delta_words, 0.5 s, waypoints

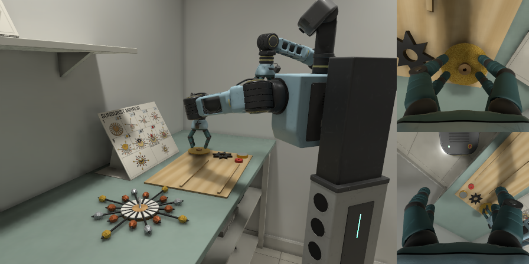R 284 129 1196, 0 100 0, -93 0 -36, 112, tips 19 -66 131, 19 66 131, -19 66 131, -19 -66 131. L 10 402 1374, -1 100 -3, -99 0 17, 51, tips 19 34 133, 19 -33 133, -19 -33 133, -19 33 133. Base. Camera 464, 0 24 97, 100 -1 0

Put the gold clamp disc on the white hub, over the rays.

R right 0 tipaway 0i500500500m500500500r500500500 L right 0 open 60t500531498i500467498m500467498r500532498 B500500500
